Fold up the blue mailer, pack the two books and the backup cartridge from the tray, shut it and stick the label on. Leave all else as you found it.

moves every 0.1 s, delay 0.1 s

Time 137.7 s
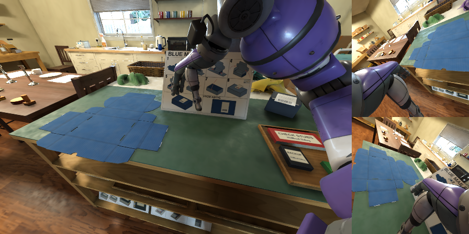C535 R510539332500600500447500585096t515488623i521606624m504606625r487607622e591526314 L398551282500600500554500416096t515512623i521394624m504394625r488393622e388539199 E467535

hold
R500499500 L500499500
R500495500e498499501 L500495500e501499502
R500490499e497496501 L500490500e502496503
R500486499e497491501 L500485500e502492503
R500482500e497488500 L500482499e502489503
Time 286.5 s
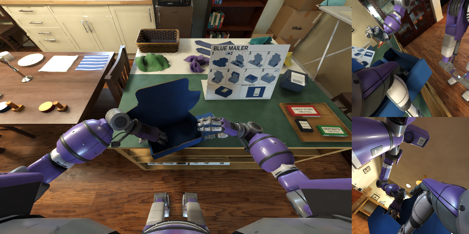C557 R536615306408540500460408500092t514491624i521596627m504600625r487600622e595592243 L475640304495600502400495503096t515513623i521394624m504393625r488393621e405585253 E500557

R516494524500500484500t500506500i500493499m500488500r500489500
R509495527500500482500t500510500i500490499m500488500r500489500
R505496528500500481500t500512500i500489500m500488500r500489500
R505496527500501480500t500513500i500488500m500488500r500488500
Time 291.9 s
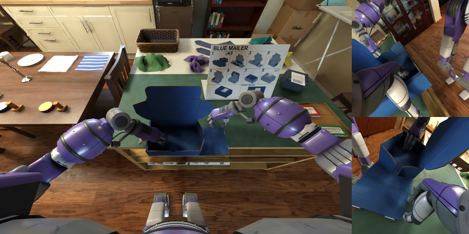C557 R560640328517598497403517519029t515524624i521568625m504569626r487570622e607573264 L474640303493600500400493504096t515513623i521394624m504395625r488393621e405585253 E500557

Ri500501500 Lm499499501
hold
Ri500501501
hold
Lm499499500
hold
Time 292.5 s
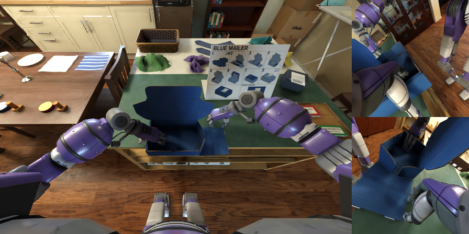C557 R560640328517598496403517519030t515524624i521569626m504569626r487570622e607573264 L474640303493600500400493504096t515513623i521394624m504394625r488393621e405585253 E500557

Lm499498500
hold
hold
hold
hold
hold
hold
Lm499498500
hold
hold
Lm499497500
hold
hold
hold
hold
hold
hold
hold
hold
Lm498497500
hold
hold
hold
hold
hold
Lm499497500
hold
hold
hold
hold
hold
hold
Lm499496500
hold
hold
hold
hold
hold
hold
hold
hold
hold
hold
hold
Lm498497500
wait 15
Lm499496500
hold
hold
hold
hold
R500499500m500501500r500501500 L500502500
R500490502t500498501i500502500m500502500r500502500 L500498502501499501500
R500481503500501501500m500502500 L500494505502499501500
R499480499498505503500t500498500 L501494512504498501500m500501499
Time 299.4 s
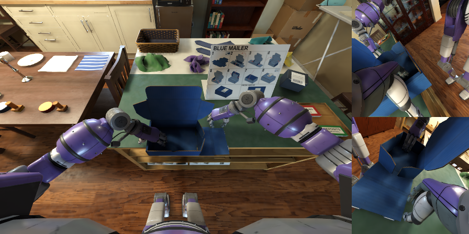C557 R559637328517599497403517519032t515523625i521570626m504570626r487571622e608571264 L474639303492600501400492503096t515513623i521394624m503390625r488393621e404585253 E500557

R497486493495510505500 L502499516505497501500m501503500
R496491490493513507500 L502505512504497500500m501503500
R495495489493514508500 L501509505502499500500
R495497487493514509500 L500512501
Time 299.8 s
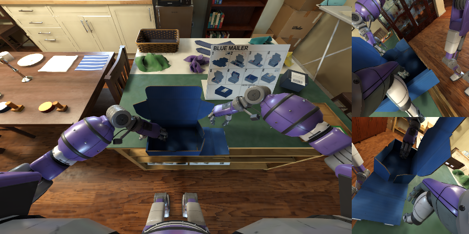C557 R558632325508599488406511532034t515522624i521571626m504571626r487571622e610570260 L475639309492599507400492500096t515513623i521394624m504393625r488393621e406586254 E500557

R495497487493514509500 L499511500
R496498488493514509500 L498511499m499500501
R496498489493514508500
R496497488493514508500
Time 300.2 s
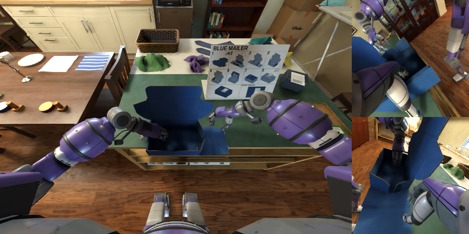C557 R555630320491597478414504551034t515522624i521571626m504571626r487571622e613570255 L475641309495600508400495500096t515513623i521394624m505394624r488393621e406586254 E500557

R495498488493515508500 Lm499499502
R493502487495516507500
R491505486496516505500
R489509485498515503500 Lm498499503
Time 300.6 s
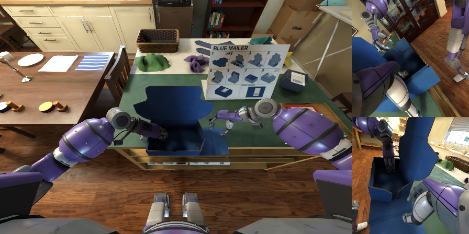C557 R552630314476593474427500568034t515522624i521571626m504571626r487571622e616568247 L475641309496600508400495500096t515512623i521394624m505394624r488393621e406586254 E500557

R488510486499514501500 Lm498498503
R492507491500508500500
L498510499
hold
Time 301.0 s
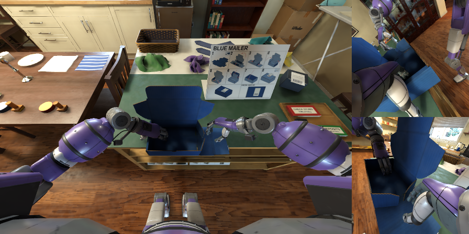C557 R548633309470593477439500579034t515522624i521571626m504571626r487571622e617568243 L475640309496600508400496500096t515512623i521394624m504394626r488393621e406586254 E500557

R501500502500500500500
hold
Lm498497501
R500500501
hold
Lm498496501
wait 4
Lm498496501
hold
hold
hold
Lm497495500
hold
hold
hold
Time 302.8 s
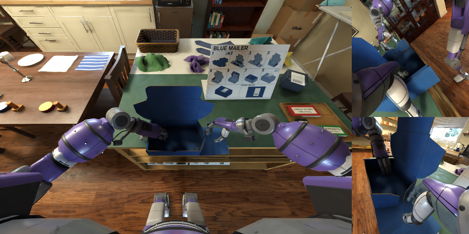C557 R548633309470593477439500579034t515522624i521571626m504571626r487571622e617568243 L475640309496600508400496500096t515512623i521394624m504394625r488393621e406586254 E500557

hold
hold
Lm498495501
hold
hold
hold
Lm498495501
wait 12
Lm498494501
hold
R498501501500501500500t500497500i500503500m500503500r500503500
R490501500500507500500t500492500i500508500m500509500r500509500
R481501499499512500500t500487500i500514500m500514500r500512500
R474500498500513500500t500483500i500517500m500517500r500514500 Lm498494500
R471500498500514500500t500482500i500518500m500517500r500517500
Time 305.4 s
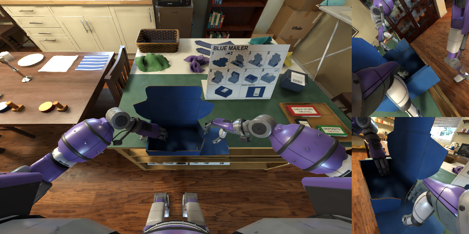C557 R542633309468593480448501586054t515513624i521581626m504582626r487581622e615572242 L475640309496600508400496500096t515512623i521394624m504394626r488393621e405586254 E500557

R472500498500514500500t500483500i499518499m500516500r500516499
R473500499500514500500i500516498r500512499
R474500499500515500500i500512498
R476500499500513500500i500508498
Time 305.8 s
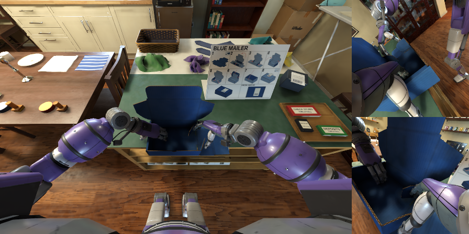C557 R530633308465593487467500594092t514493624i520602625m504600626r487599621e606583237 L475640309496600508400496500096t515512623i521394624m504394625r488393621e405586254 E500557

R479500499500508500500i500504499
R481501500t503503501i500503499
R483501500t504509502i501497501m500498500
R487501500t504514502i500492502m500496500
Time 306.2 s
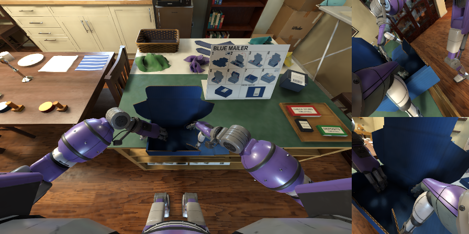C557 R522633308464593491477500597094t512495625i520607624m504600626r487600621e598590235 L475640309496600508400496500096t515512623i521394624m504394625r488393621e405586254 E500557

R490501501t502514502i500491503 Lm497494500
R494501501t502508501i500493502m500498500
R496501501t501499500i500497501m500501500
Rt501493499i500501500
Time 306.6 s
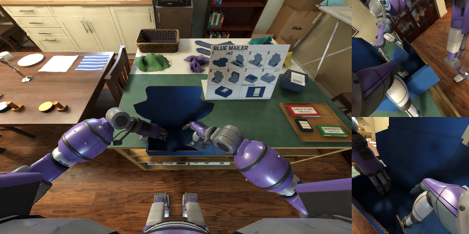C557 R518633308464593491477500597072t514510627i521598627m504596626r487600621e595592236 L475640309496600508400496500096t515512623i521394624m504393625r488393621e406586254 E500557

Rt501491499i500503499m500503499
Rt500491499i500503499
Rt500492499i500502499
Rt500494499m500502500
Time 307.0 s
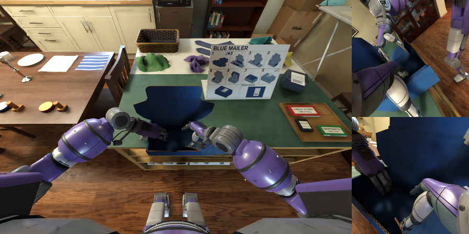C557 R517633308464593491476500597081t515502626i521597627m504598625r487600621e595592236 L475640309496600508400496500096t515512623i521394624m504393625r488393621e406586254 E500557

Rt500495499i500505498
R500500501
hold
Lm498495500
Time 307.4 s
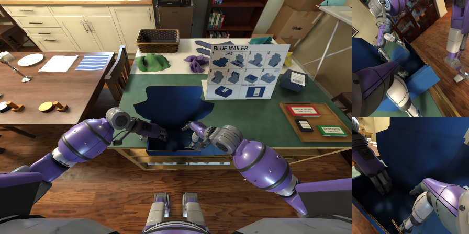C557 R517633308464593491476500597086t514497625i520598627m504599625r487600621e595592236 L475640309496600508400496500096t515512623i521394624m504393625r488393621e406586254 E500557

Rt501499500
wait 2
Rt501500500i500504499
hold
Rt501501500i500503499
hold
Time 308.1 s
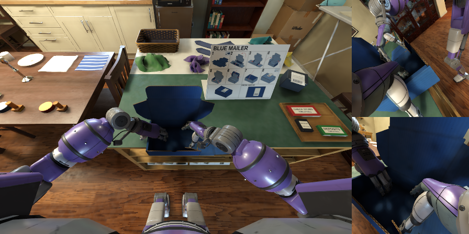C557 R517633308464593491476500597087t514498625i521601626m504599625r487600621e595592236 L475640309496600508400496500096t515512623i521394624m504393625r488393621e406586254 E500557

Rt501500500
Rt501498500
Rt501497500i500501500
hold
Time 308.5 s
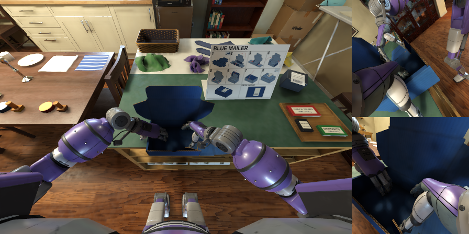C557 R517633308464593491476500597086t515499626i521601625m504599625r487600621e595592236 L475640309496600508400496500096t515512623i521394624m504393625r488393621e406586254 E500557

Rt500497499i500501500 Lm498495501
Rt500500499i500499500
Rt500505500i500497501m500499500
Rt500504501
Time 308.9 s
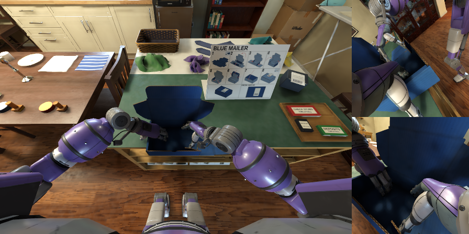C557 R517633308464593491476500597087t515498625i521601626m504599625r487600621e595592236 L475640309496600508400496500096t515512623i521394624m504393625r488393621e406586254 E500557

Rt500501500i500499500
Rt500497500i500501500m500501500
Rt500496499
Rt501495499i501504499m500502500
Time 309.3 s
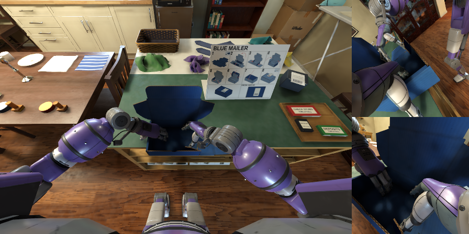C557 R517633308464593491476500597083t514500626i520598627m504598625r487600621e595592236 L475640309496600508400496500096t515512623i521394624m504394625r488393621e406586254 E500557

hold
Ri500503499
Rt500497500
hold
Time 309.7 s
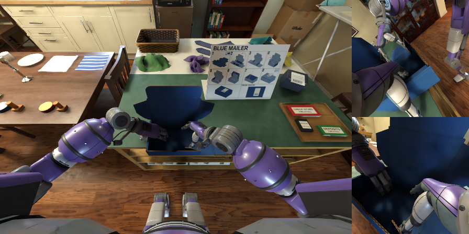C557 R517633308464593491476500597088t515498625i521602626m504599626r487600621e595592236 L475640309496600508400496500096t515512623i521394624m504394625r488393621e406586254 E500557

hold
Rt500501500i500501500 Lm497495501
Rt501506501i500498501m500499500
Rt501507501i500497501m500498500
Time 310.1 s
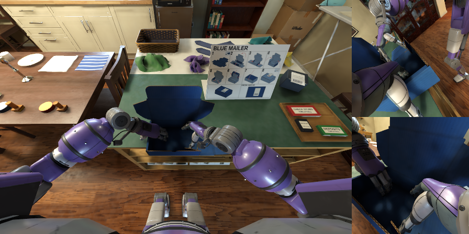C557 R517633308464593491476500597088t514497625i521601626m504599626r487600621e595592236 L475640309496600508400496500096t515512623i521394624m504394625r488393621e406586254 E500557

Ri500497501m500499500
Rt500501500i500501500 Lm498495501
Rt500497500m500501500
Rt500495499i500503499
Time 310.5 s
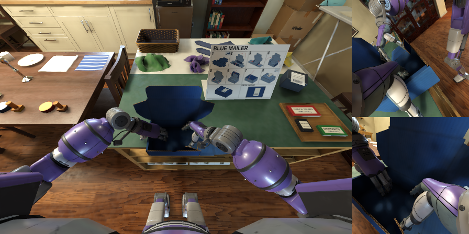C557 R517633308464593491476500597080t515503626i521598626m504597626r487600621e595592236 L475640309496600508400496500096t515512623i521394624m504394625r488393621e406586254 E500557

Rt500495499m500502500
Rt500498500i500502500m500501500
hold
hold
